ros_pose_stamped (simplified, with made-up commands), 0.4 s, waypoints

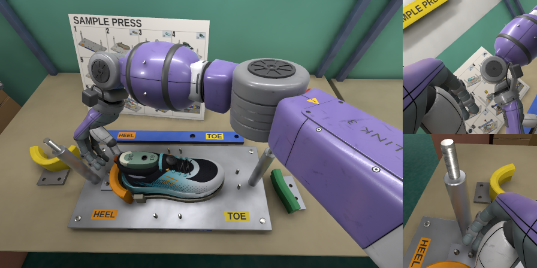R 364 235 90, -55 -20 -81, 8 95 -29, 43, tips 11 4 124, 21 62 125, 4 62 123, -13 64 121. L 371 313 317, 28 -19 -94, -77 54 -34, 34, tips 16 -8 124, 21 -57 125, 4 -57 125, -13 -60 122. Base. Head 0 54. Camera 162 0 494, 58 0 -81, 0 -100 0
right_pose: {position: {x: 0.3639, y: 0.2352, z: 0.0896}, orientation: {x: -0.082, y: -0.948, z: 0.127, w: 0.281}}
right_gripper: {position: 0.0433}
right_thumb: {thumb_x: 0.0110, thumb_y: 0.0037, thumb_z: 0.1236}
right_index: {index_x: 0.0211, index_y: 0.0619, index_z: 0.1246}
right_middle: {middle_x: 0.0042, middle_y: 0.0621, middle_z: 0.1230}
right_ring: {ring_x: -0.0127, ring_y: 0.0639, ring_z: 0.1213}
left_pose: {position: {x: 0.3711, y: 0.3126, z: 0.3170}, orientation: {x: -0.456, y: 0.873, z: -0.152, w: 0.081}}
left_gripper: {position: 0.0341}
left_thumb: {thumb_x: 0.0163, thumb_y: -0.0080, thumb_z: 0.1241}
left_index: {index_x: 0.0208, index_y: -0.0573, index_z: 0.1252}
left_middle: {middle_x: 0.0037, middle_y: -0.0570, middle_z: 0.1252}
left_ring: {ring_x: -0.0125, ring_y: -0.0599, ring_z: 0.1219}
base: {forward: 0.0000, left: 0.0000, turn_left: 0.000}
head: {pan: 0.000, tilt: 0.950}

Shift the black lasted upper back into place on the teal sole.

right_pose: {position: {x: 0.3931, y: 0.2525, z: 0.1531}, orientation: {x: -0.082, y: -0.948, z: 0.127, w: 0.280}}
right_gripper: {position: 0.0451}
right_thumb: {thumb_x: 0.0108, thumb_y: 0.0026, thumb_z: 0.1237}
right_index: {index_x: 0.0211, index_y: 0.0632, index_z: 0.1256}
right_middle: {middle_x: 0.0042, middle_y: 0.0634, middle_z: 0.1252}
right_ring: {ring_x: -0.0127, ring_y: 0.0640, ring_z: 0.1213}
left_pose: {position: {x: 0.3710, y: 0.3128, z: 0.3170}, orientation: {x: -0.456, y: 0.873, z: -0.152, w: 0.080}}
left_gripper: {position: 0.0342}
